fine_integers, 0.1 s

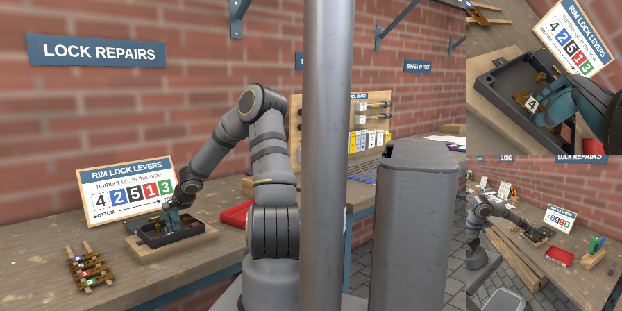R 476 -201 926, 1 0 -100, 91 -42 1, 24, tips 13 10 104, 20 46 106, 5 46 105. Base. Camera -140 523 1352, 47 -86 -20, -88 -47 -3
47649,-20127,92614,26393,16859,121,2350,1257,970,10433,1987,4564,10553,496,4595,10528,0,0,0

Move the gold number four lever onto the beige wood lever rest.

47695,-20164,92543,26395,16847,122,838,1314,2118,10338,1889,4101,10373,467,4110,10308,-4,-6,3
